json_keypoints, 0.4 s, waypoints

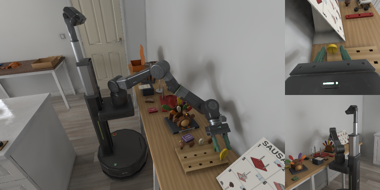R 569 -671 104, 0 -76 -65, -100 1 0, 49. Base. Camera 107 -1051 744, 13 84 -53, 98 -19 -5
{"arm": {"points": [569.5, -580.1, 182.2, 603.3, -671.4, 104.2, 534.6, -671.0, 104.1]}, "base": [0.0, 0.0, 0.000]}

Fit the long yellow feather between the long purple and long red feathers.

{"arm": {"points": [569.6, -590.6, 165.2, 603.7, -682.0, 87.3, 535.0, -681.7, 87.1]}, "base": [0.0, 0.2, 0.000]}
